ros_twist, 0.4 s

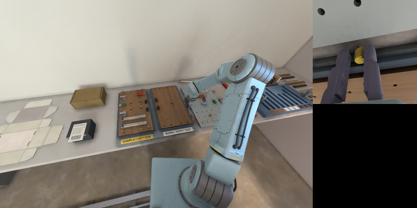R 552 -47 8, 0 0 -100, -98 -21 0, 19. Base. Head 2 49. Camera 18 187 656, 65 2 -76, 3 -100 0

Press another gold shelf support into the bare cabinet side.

twist: {linear: {x: 0.000, y: 0.001, z: 0.000}, angular: {x: 0.00, y: 0.00, z: 0.00}}
gripper: {position: 0.000}
cmd_vel: {linear: {x: 0.000, y: 0.000}, angular: {z: 0.000}}
head: {pan: 0.00, tilt: 0.00}
